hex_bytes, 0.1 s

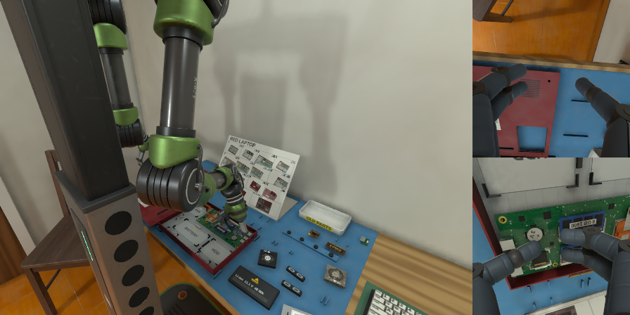R -21 604 658, -17 97 16, -72 -23 65, 19, tips 0 -19 130, 12 17 131, -12 17 130. L -488 543 1122, 0 100 0, 67 0 75, 57, tips 0 38 146, 12 -37 147, -12 -36 147. Base. Camera 652, 0 41 91, 100 0 0

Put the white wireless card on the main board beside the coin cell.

8037FB7E3800800800D928008008008008008008008008008008008008008008008B9800800800800800800800800800800800800
